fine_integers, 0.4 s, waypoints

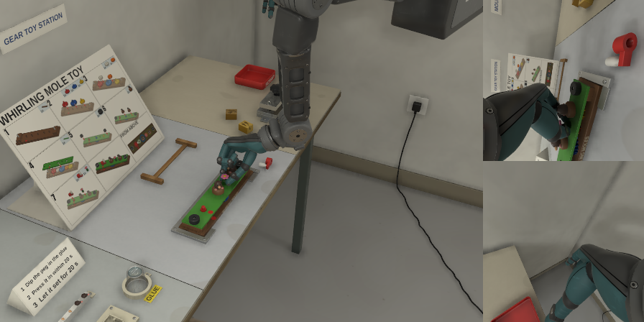R 561 26 200, -1 32 -95, 74 -64 -22, 72, tips 15 -12 123, 16 105 124, 6 44 75, -10 40 66. L 196 635 39, 5 68 -74, -100 1 -5, 2, tips 12 -32 124, 16 -55 125, 7 -44 67, -10 -41 60. Base. Camera -514 1403 862, 52 -61 -59, -75 -66 1
56077,2591,19961,-25936,-11398,-1739,7200,1510,-1229,12299,1554,10548,12381,590,4393,7468,-1017,4005,6606,19587,63546,3896,-17773,17617,6375,194,1190,-3210,12431,1624,-5456,12519,669,-4352,6709,-990,-4121,5964,0,0,0

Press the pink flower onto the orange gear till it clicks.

56038,2536,19935,-25938,-11399,-1729,7193,1492,-1201,12307,1571,10563,12422,591,4391,7457,-1021,4020,6649,19433,63554,3938,-17730,17662,6381,1058,1177,-2534,12448,1515,-6221,12570,666,-4344,6766,-997,-4170,6031,4,-1,-4
